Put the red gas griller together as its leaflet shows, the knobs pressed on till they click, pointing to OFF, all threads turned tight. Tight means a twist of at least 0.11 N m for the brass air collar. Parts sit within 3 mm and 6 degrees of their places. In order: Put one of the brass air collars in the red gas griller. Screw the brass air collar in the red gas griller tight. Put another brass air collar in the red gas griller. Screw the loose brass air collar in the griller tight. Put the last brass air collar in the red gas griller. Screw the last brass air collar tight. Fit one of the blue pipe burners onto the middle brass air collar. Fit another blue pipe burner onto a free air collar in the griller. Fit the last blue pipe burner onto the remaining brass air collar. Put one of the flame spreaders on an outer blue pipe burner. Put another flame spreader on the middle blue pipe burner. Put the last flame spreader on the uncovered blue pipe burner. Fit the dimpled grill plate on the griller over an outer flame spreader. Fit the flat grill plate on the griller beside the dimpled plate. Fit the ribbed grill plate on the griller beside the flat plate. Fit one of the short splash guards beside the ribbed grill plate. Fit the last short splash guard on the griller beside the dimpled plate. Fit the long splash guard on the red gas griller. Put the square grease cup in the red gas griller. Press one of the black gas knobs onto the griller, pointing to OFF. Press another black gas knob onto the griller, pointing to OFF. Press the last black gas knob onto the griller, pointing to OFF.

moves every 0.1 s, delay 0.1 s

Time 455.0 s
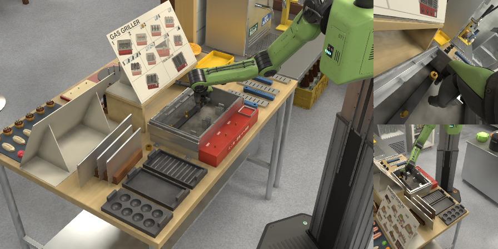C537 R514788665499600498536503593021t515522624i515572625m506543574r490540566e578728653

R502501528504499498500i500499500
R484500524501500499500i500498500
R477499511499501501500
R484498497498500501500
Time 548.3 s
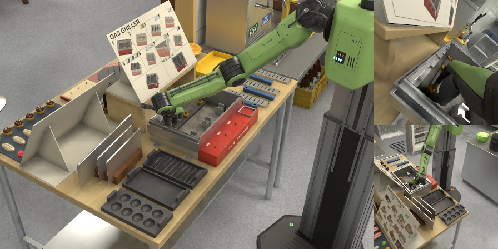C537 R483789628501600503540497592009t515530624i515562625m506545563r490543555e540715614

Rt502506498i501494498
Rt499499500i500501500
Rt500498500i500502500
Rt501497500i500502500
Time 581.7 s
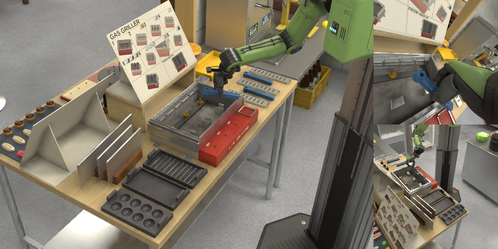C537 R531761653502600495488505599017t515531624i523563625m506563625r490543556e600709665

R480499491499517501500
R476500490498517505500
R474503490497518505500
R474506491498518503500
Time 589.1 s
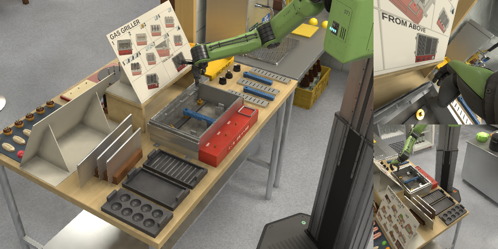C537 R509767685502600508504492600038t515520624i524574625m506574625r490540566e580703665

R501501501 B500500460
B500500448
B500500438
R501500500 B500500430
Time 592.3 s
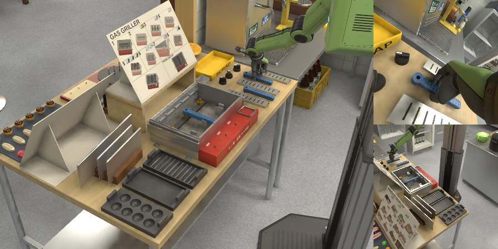C537 R583797742494599491557511582019t515530625i524565625m507565625r490540566e616705682

R500500499500500500500t501509497i499498499m500498498r500500498
Rt502518493i499494497m499494496r500500497
Rt502520492i499491497m499491496r500500497
Ri499491497r500500497
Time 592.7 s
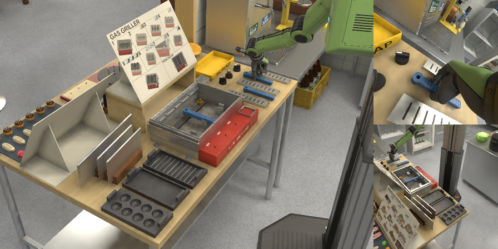C537 R583797742494599491557511582018t515532624i524565625m507565625r490540564e616705682

Rt502520493i498488497m500489496r500500497
Rr500500497
Rt501519493r500500497
R501500500
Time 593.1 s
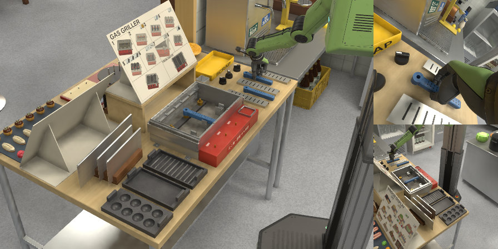C537 R583797742494599491557511582017t515532624i523564625m507564625r490540560e616705682

Rr500501498
hold
hold
R499487499502501499500t501520493i499490497r500501499
R497474497503502497500
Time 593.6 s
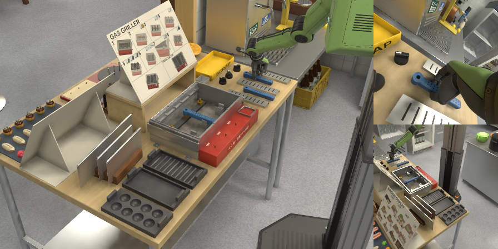C537 R583797742494599492557510582017t515532624i523564625m507564625r490541557e616705682

R494465494503505496500
R491463490501508496500t502520493m499489496r500501499
R486465486500512496500
R483469482500515498500
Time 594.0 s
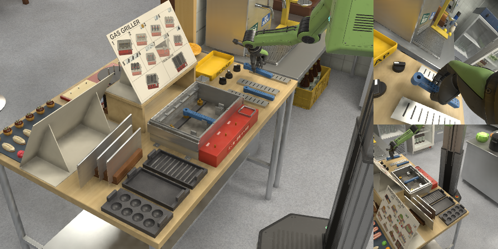C537 R581782740499600496564504577017t514532624i524564625m507564625r490542556e623706682

R481475479501516501500
R482479478502516503500
R482482477503516505500
R482483476504516506500
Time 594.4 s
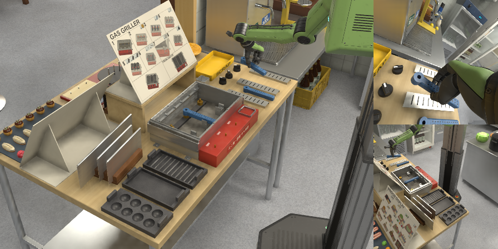C537 R574772731496600499580504560017t514532624i524564625m507564625r490543556e619706681

R482484476504515507500
R481484476504514507500
R482481476503515506500
R483480478502514505500
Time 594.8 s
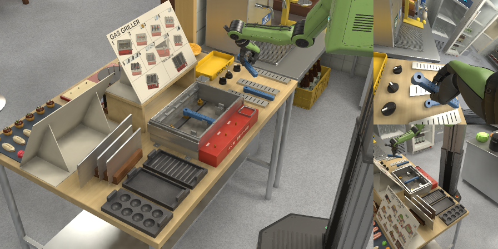C537 R566765722487599507591509541017t514532624i524564625m507564625r490543556e616708677

R489487487501509503500
R496495495
hold
hold
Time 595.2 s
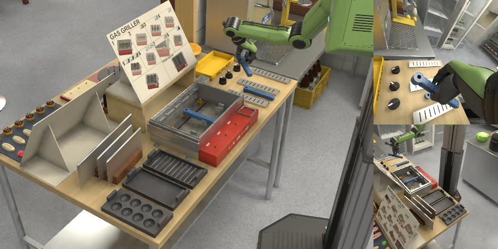C537 R562761717485598510594511531017t514532624i524564625m507564625r490543556e613708675

B500500502
B500500510
B500500522
R499499499 B500500535
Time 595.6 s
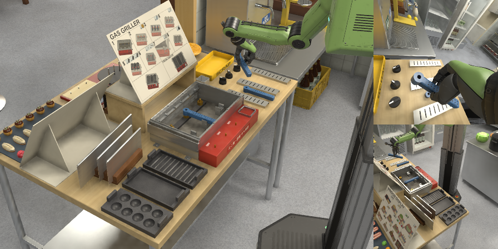C537 R561761716484598510594512532017t514532624i524564625m507564625r490543556e612708675

B500500545
R499499498 B500500554
B500500562
B500500570
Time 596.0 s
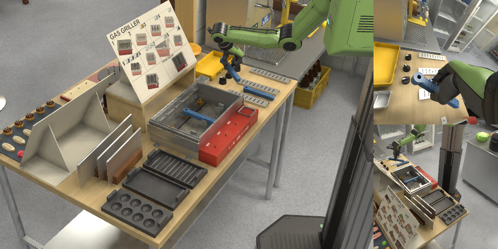C537 R543761703483598507588512546017t514532624i524564625m507564625r490543556e601708670

B500500575
R499499499 B500500579
Rt503519494m499488495 B500500581
B500500581
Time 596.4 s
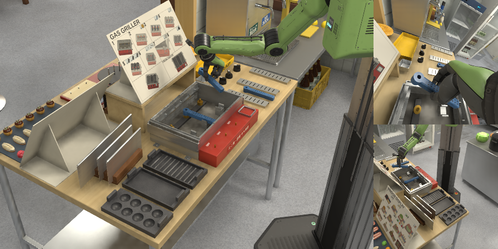C537 R520761677482598503576512564017t514532624i524564625m507564625r490543556e584708659

B500500580
B500500576
B500500572
B500500565
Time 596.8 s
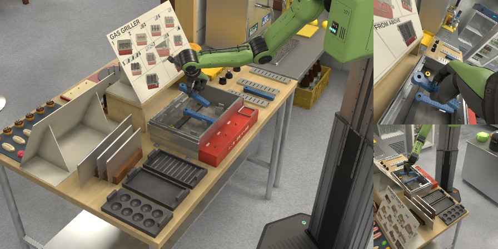C537 R502761647482598499559512580017t515532624i524564625m506564625r490543556e569708644

B500500558
R501499500 B500500548
B500500538
B500500526
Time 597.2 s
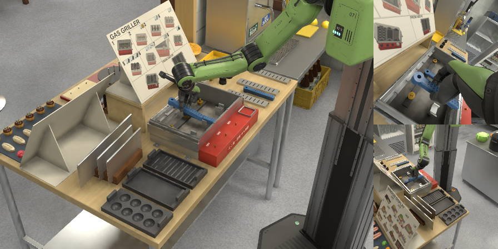C537 R495761623482598496546512588017t515532624i524564625m506564625r490543556e561708630

R500499501 B500500514
hold
hold
hold
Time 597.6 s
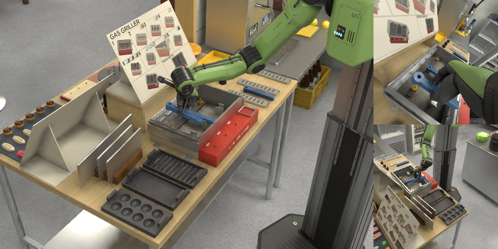C537 R493761618482598496542511590017t515532624i524564625m506564625r490543556e559708626

hold
hold
R500508502500502495500
R499518504501505490500
R499521504500506488500
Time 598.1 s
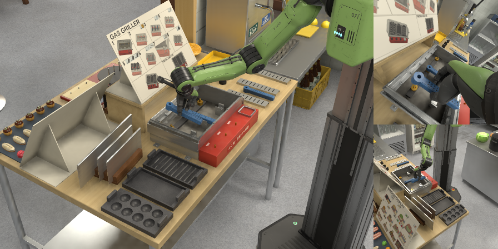C537 R494763619484599496544510589017t515532624i524564625m506564625r490543556e558708625

R498519503500506490500
R499518503499505492500t501519494
R500519503498503494500
R501521502498502497500
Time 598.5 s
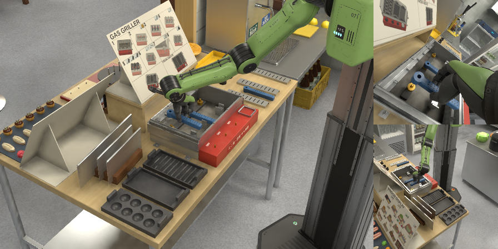C537 R493772620499600497552503585017t515532624i524564625m506564625r490543556e549702617

R501520501498501499500
R501512501498501500500
R500504500
hold
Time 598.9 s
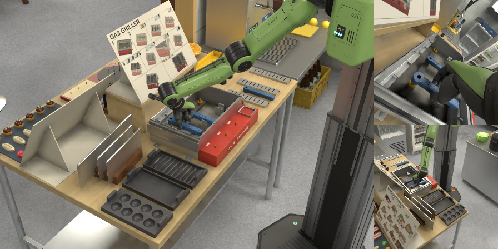C537 R494780621503600494554504584017t515532624i524563625m506563625r490543556e545698612

hold
hold
hold
R500500500
R500502499
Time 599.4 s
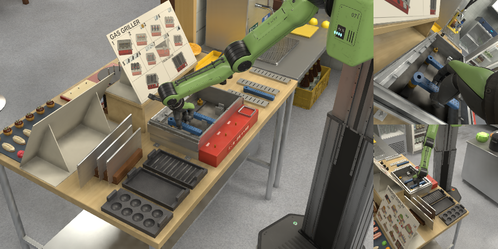C537 R494780621502600493554504584017t515532624i524563625m506563625r490543556e545698612

R500503499
R500504499499501501500
R500505500
R500504500499500501500
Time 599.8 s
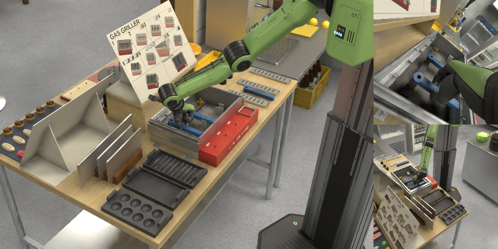C537 R494782621501600493555505583017t515532624i524563625m506563625r490543556e544698611

R500504500
R500504500499500500500
R500502500499500500500
hold
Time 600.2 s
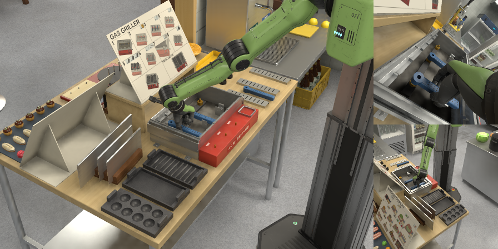C537 R494784621501600491555507583017t514532624i524563625m506563625r490543556e543696610

hold
hold
R500501500
R500503500499500501500t501515495i500493498m499492496
Rt500505499i500498500m500497499
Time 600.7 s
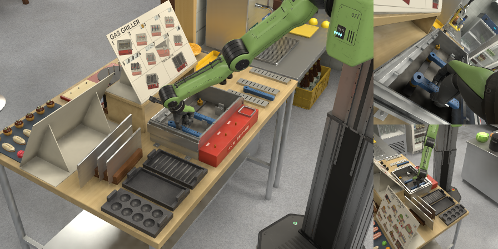C537 R494784621500600491555507583017t514532624i524563625m506564625r490543556e542696610

Rt500499500i500501500m500501500
Rt500498500i499502500m500502500
Rt500497500i500503500m500503500
Rt500496500i500504500m500504500
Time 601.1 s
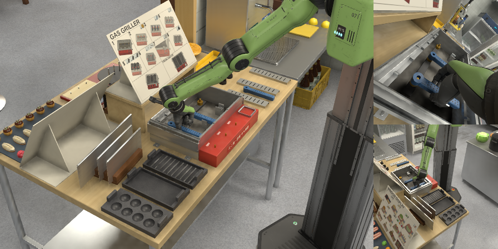C537 R494785621500600491555508583022t514529624i524565625m506566625r490543556e542696610

R500500500t500494500i500505500m500505500r500498504
Rt501495500r500499505
Rr500500506
Ri500501500r500499506
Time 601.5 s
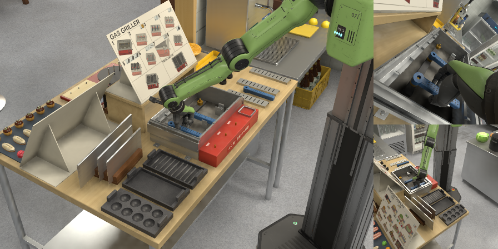C537 R494785621500600490555508583032t515523624i524571626m506571625r490541560e542695610

R500498500
R502489502503500498500r500499503
R505479506505499496500t500497500i500502500m500502500
R512475513506498495500
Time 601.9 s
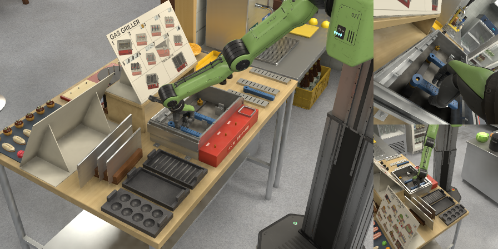C537 R494782621502600493555505584034t515523624i524571626m506571625r490540565e543697611

R518477519507496495500t500498500m500502500
R522484522506494497500
R523489523506492499500
R523493523505489502500
